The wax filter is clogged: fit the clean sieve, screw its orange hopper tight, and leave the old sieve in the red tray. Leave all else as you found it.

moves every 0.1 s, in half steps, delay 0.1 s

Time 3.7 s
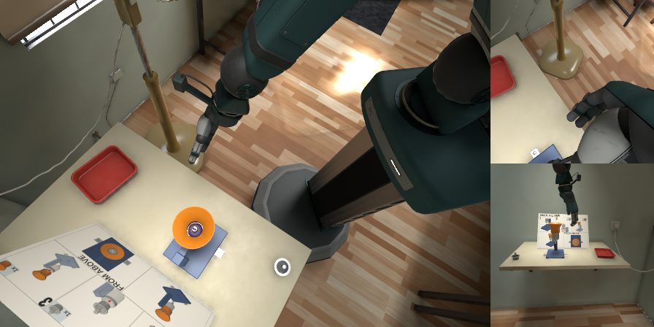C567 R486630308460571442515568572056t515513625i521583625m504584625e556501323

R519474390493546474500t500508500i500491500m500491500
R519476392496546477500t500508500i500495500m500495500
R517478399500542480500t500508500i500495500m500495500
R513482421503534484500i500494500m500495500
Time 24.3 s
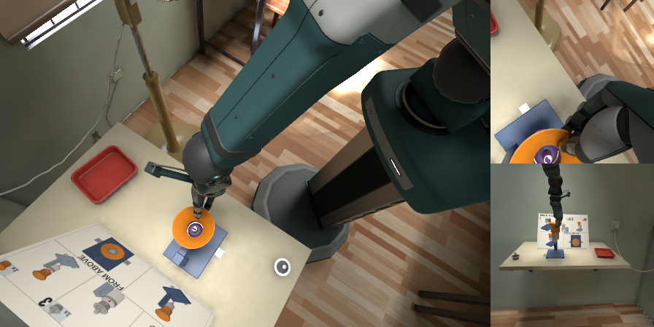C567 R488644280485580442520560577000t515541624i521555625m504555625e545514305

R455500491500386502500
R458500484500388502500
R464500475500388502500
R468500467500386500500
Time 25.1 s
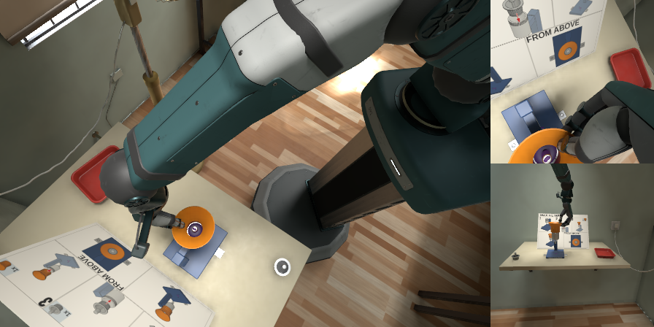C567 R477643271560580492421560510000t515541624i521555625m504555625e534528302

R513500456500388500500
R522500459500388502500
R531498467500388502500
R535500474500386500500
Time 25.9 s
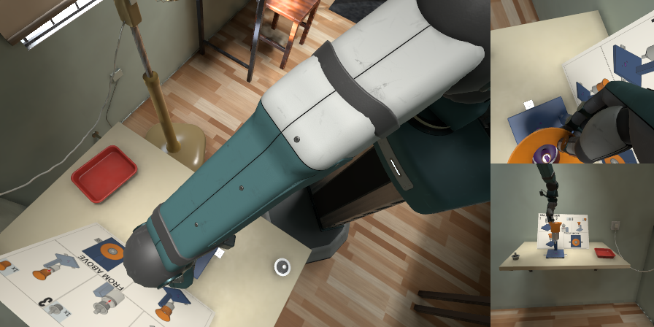C567 R487643262500580560499560420000t515541624i521555625m504555625e540528289

R541500520500388498500
R538500527500388500500
R530500536500386500500
R523500541500386498500
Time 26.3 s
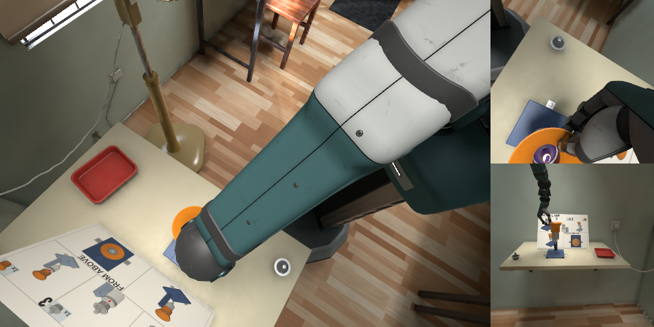C567 R494643265455580540559560446000t515541624i521555625m504555625e547520290

R512500543502388498500
R504500545500392498500
R497500538500410500500i499488496m500493497
R493500527500434500500
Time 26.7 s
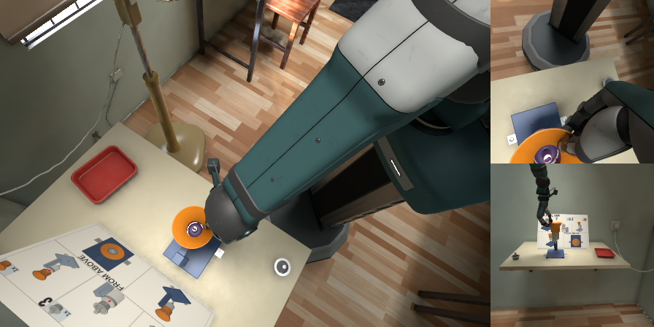C567 R496643272440580495580560506000t515541624i521555625m504555625e550513295

R495500513500464500500
R497500504500488500500
hold
hold
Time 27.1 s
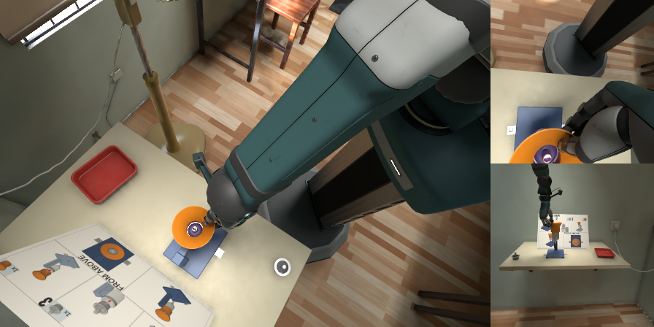C567 R495643274443580482576560524000t515541624i520555625m504555625e550512298

hold
Rt502513495i500491496m501495497
Rt501505499i500497499m500498499
Rt500499500i500501500m500501500
Rt500497500i500503500m500503500
Rt500495500i499505500m500505500
Rt500493500i500506500m500506500
Ri501504500m500504500
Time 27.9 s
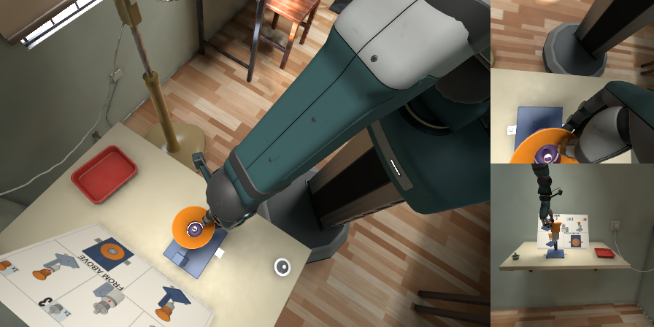C567 R495643274442580482576560524007t514537624i520559625m504559625e550512298

Ri501501500m500501500
R500500498500504500500t501499500i501499500
R504500491500526500500
R504500480500552500500
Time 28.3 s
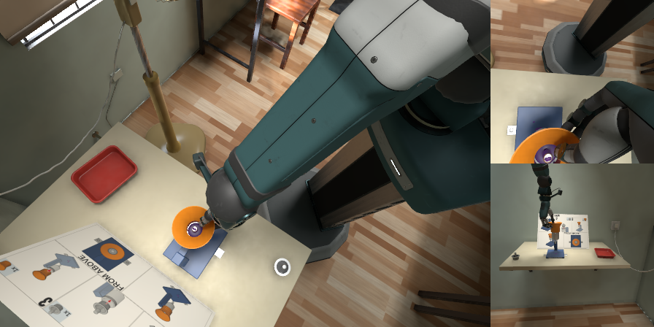C567 R495643274442580484577560521014t515533624i521561625m504561625e550512298

R502500468500580500500
R498500459500600500500
R490500457500610500500
R481500460500612500500
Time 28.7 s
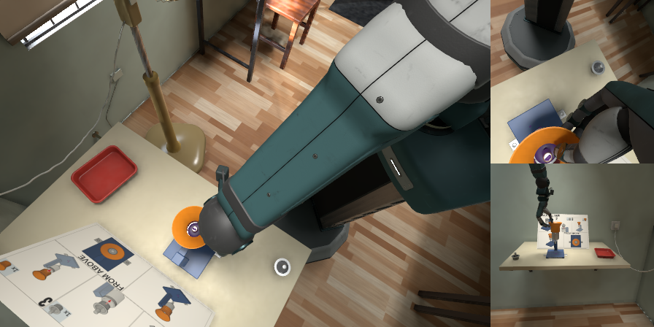C567 R495643268444580521575560472014t515533624i521561625m504561625e550515293

R474500467500610500500
R468500474500606500500t500504500i500496500m500496500
R471500482500588500500t500504499i500497499m500499500
R478500490500564500500t500504500i500495500m500496500
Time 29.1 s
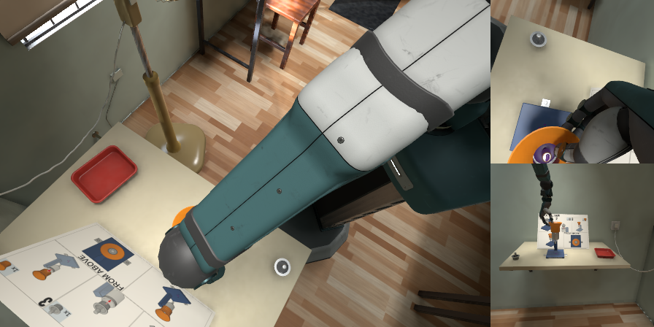C567 R491643263476580555532560427010t515534624i521559626m504559625e545522289

R489500496500536502500t500504500i500495500m500495500
hold
Rt500504500m500495500
Rt500500499m500499500
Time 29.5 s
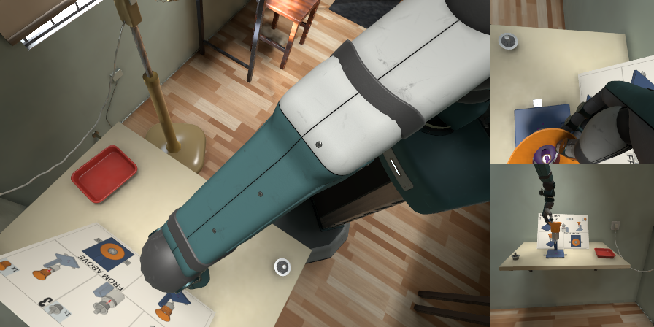C567 R489643262489580559514560421003t515538624i521555626m504556626e543525289

Rt500505498i499495498m501498498
Rt501511496i499491497m501496497
Rt501514495i499490496m501495497
R502498502500496500500t501512496
R509498506500474500500m500495498
R520500510500446500500
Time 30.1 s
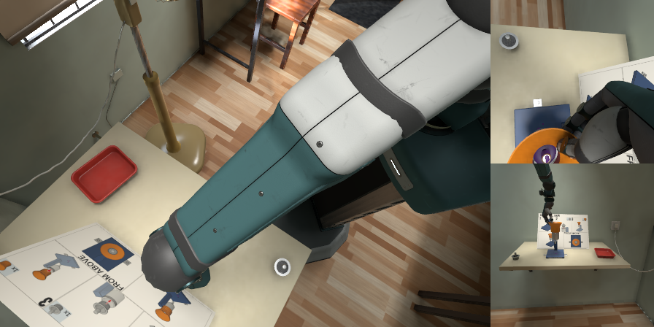C567 R489643262488580559516560422000t515540624i521554625m505555625e543525289

R529500520500418500500
R533498529500400500500
R530500536500390498500
R521500541500388498500
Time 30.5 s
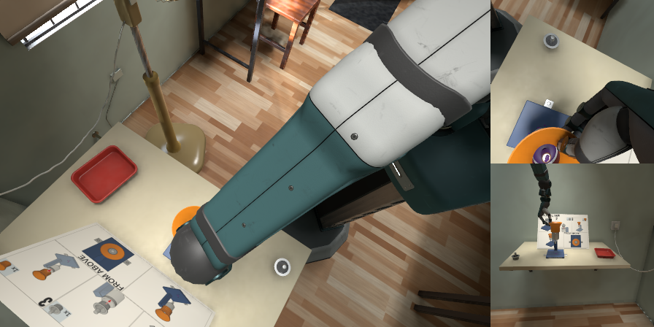C567 R493643264459580544554560441000t515540624i521555626m504555625e547520290

R512498545500388500500
R504498545500392500500
R497500538500410498500
R495500526500436498500
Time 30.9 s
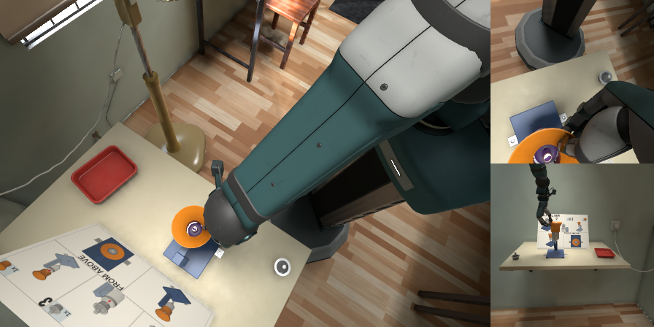C567 R496643272439580500580561500000t515540624i521555625m504555625e550513295

R496496511500464500500
R499492504
hold
R500498500
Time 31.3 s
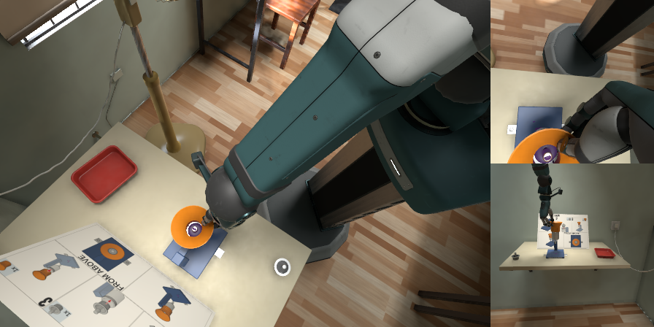C567 R495642274443580481576560525000t515540624i521554625m504555625e550511298

hold
hold
R502478500
R497456506500502500500
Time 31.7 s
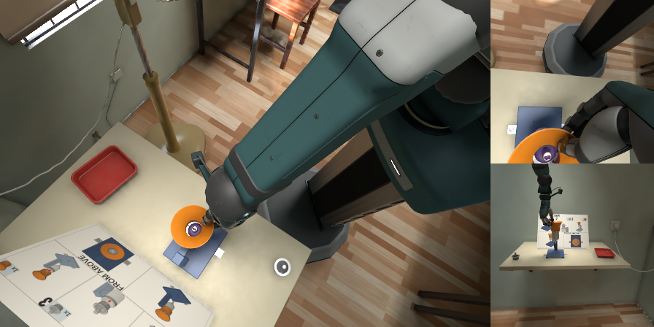C567 R495642274443580482576560524000t515540624i521554625m504555625e550511298

R475454526500508500500
R448466547500516500500
R431486562500520500500
R426506567500522500500
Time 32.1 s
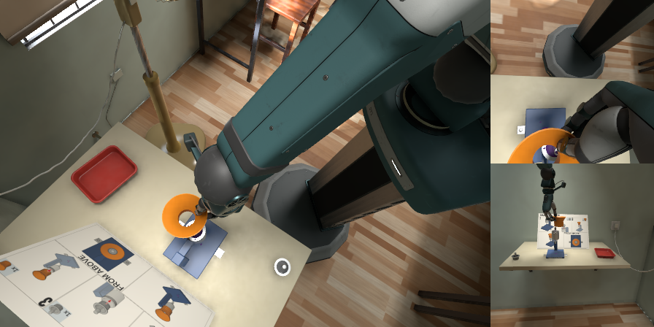C567 R490633280442580485577560520000t515540624i521554625m504555625e552508303

R429532564500520500500
R436556559500518500500
R450578548500514500500
R463592536500510502500
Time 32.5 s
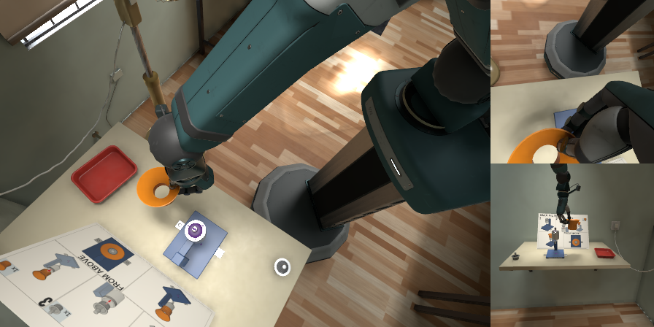C567 R475639294441580494580560508000t515540624i521554625m504555625e542516308

R468598529500508502500
R470600527500508502500
R473602525500506502500
R477602522500504502500
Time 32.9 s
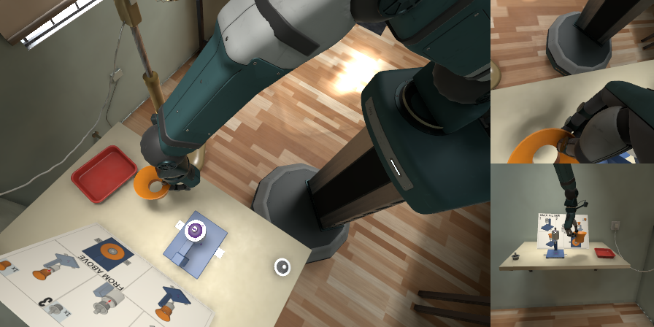C567 R467660301440580498580560503000t515540624i521554625m504555625e530532310

R487592514500504500500
R495578505
R500556500
R502536498
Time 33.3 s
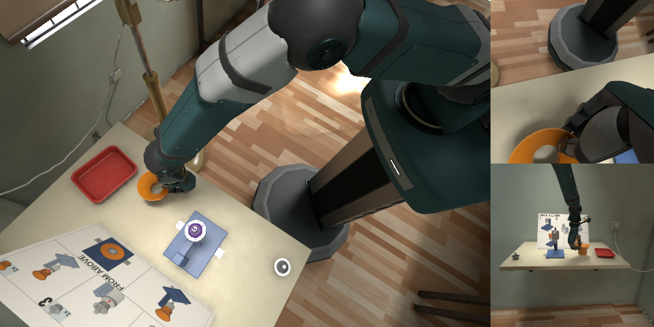C567 R464680305440580500580560500000t515540624i521554625m504555625e523549311

R502516500
R500504500
R500500500
hold
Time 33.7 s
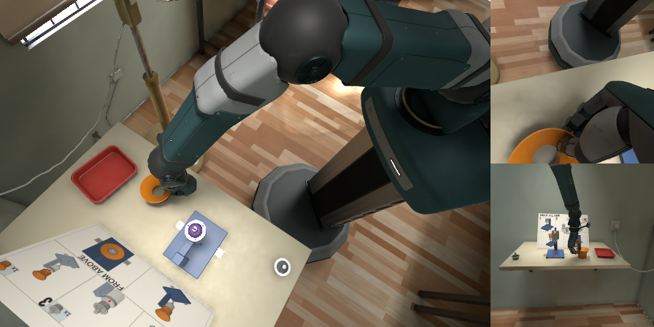C567 R464685305440580500580560500000t515540624i521554625m504555625e522553311

Rt502509497i500493497m500496498
Rt501503499i500498499m500499499
Rt500499500i500501500m500501500
Rt500497500i500503500m500503500
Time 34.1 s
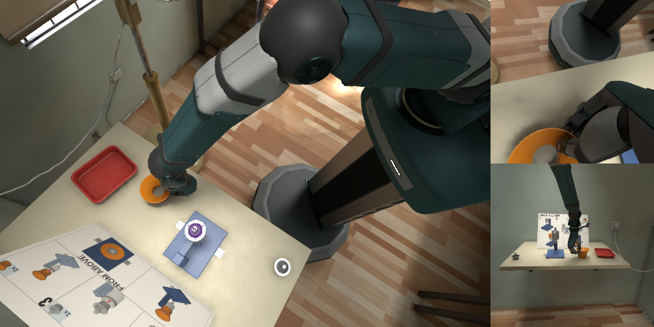C567 R464685305440580500580560500001t516539624i521555625m504555625e522553311

Rt500495500i500505500m500505500
Rt500490500i500510500m500509500
Rt500493500i500508500m500507500
Ri500504500
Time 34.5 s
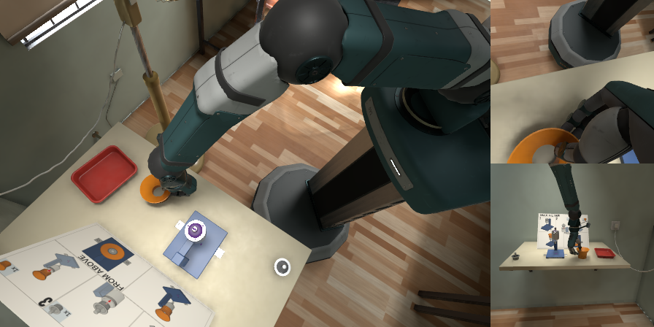C567 R464685305440580500580560500016t515532624i521562625m504562625e522553311

Ri500501500
hold
R502496500
R512482500
R523464498500504502500
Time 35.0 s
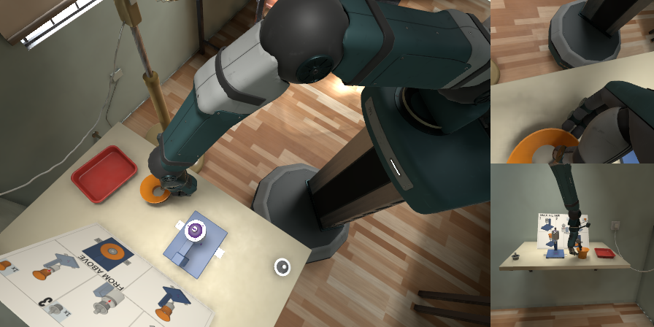C567 R464684305440580500580560500020t515529624i521565625m504565625e522552311

R524436492499530504500
R521414486497560506500
R514402480495578507500
R508400481493586507500
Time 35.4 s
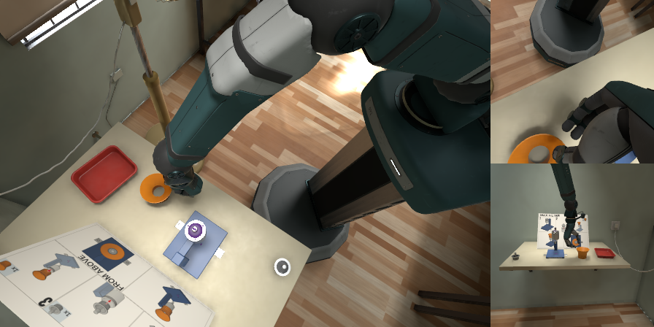C567 R469669303439578517574563477020t515529624i521565625m504565625e526539309

R506400481491590506500
R506402481489590506500
R506410481488588508500
R508422481484588509500t500499500
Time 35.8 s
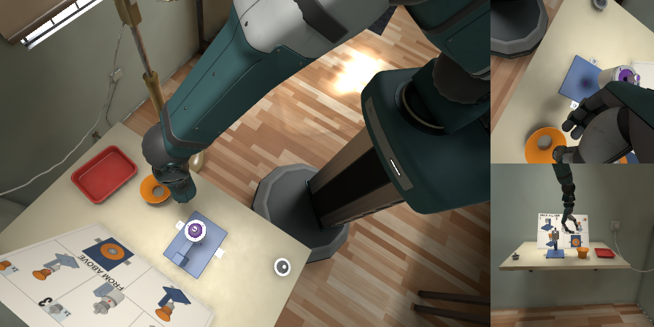C567 R471647300457577547539563433020t515529624i521565625m504565625e535524308

R508444479482588511500
R510466478477586512500i500501500m500501500
R513484476473586515500
R517494477470584517500t500498500i500501500m500501500
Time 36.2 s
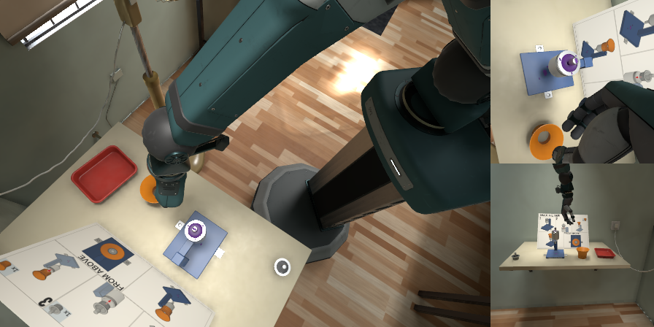C567 R474637296483582554483552416022t515529624i521565625m504565625e542515309

R519500477466582516500i500501500m500501500
R519502475462580515500i500501500m500501500
R519504475459578513500
R521502477455578512500t500499500i500501500m500501500
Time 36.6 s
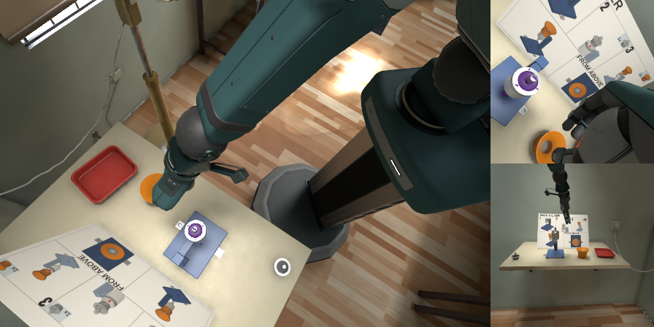C567 R478637290502594535431526433025t515527624i521566625m504566625e546511310

R522504480451576511500
R522504482447572510500i500501500m500501500
R524504480446570508500i500501500m500501500
R526506481442568507500t500499500i500501500m500501500
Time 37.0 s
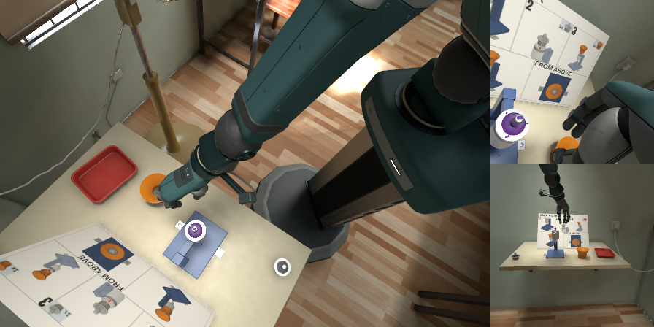C567 R483638285503600496403502476026t515526624i521567625m504567625e549508310

R526508482440564507500i500501500m500501500
R523510484440558505500
R519508485449544502500
R512506490463528501500
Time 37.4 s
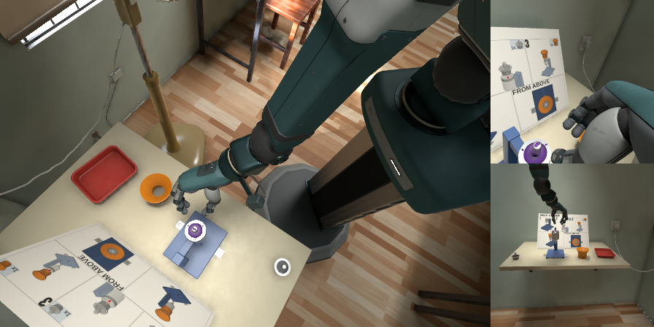C567 R488639279488589455402498521028t515526624i521568625m504569625e547510308

R507504495482514501500
R502502498
hold
R500500500500500500500
R500502498
